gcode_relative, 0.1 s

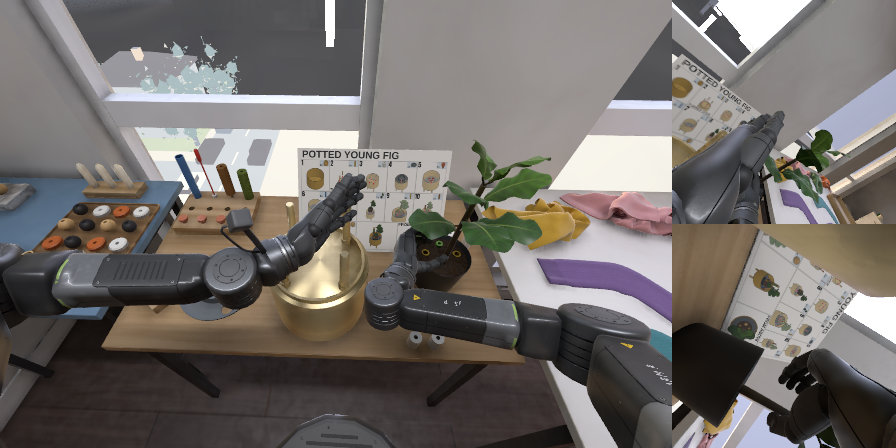R 491 -205 173, 37 -91 -18, 93 38 0, 40, tips 15 19 124, 21 74 125, 4 74 125, -13 75 122, -28 76 109. L 386 -40 366, -1 -100 0, -100 1 0, 30, tips 55 -104 74, 26 -144 97, 5 -153 102, -17 -145 98, -39 -122 87. Base. Head 3 46. Camera 83 5 691, 68 4 -74, 5 -100 0

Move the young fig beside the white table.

T1 G91 G1 X0.0 Y-0.5 Z0.0 A0.0 B0.0 C0.0 S38.4
T1 M100 (thumb) -0.1 1.0 -0.1
T1 M100 (index) 0.0 -1.0 -0.1
T1 M100 (ring) 0.0 -1.3 0.0
T1 M100 (little) 0.1 -1.9 0.2
T2 G91 G1 X0.0 Y0.0 Z0.0 A0.0 B0.0 C0.0 S29.6
